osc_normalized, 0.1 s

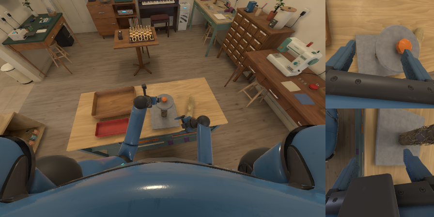R 401 -136 197, 26 48 -84, 83 33 45, 94. L 552 51 328, 63 -21 -75, -15 -98 15, 94. Base. Camera 97 -2 961, 51 -2 -86, -3 -100 0

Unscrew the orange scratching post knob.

[0.020, 0.031, 0.001, 0.107, 0.056, -0.104, -1.00, -0.014, -0.093, 0.011, 0.019, 0.082, -0.034, -1.00, 0.000, 0.000, 0.000]
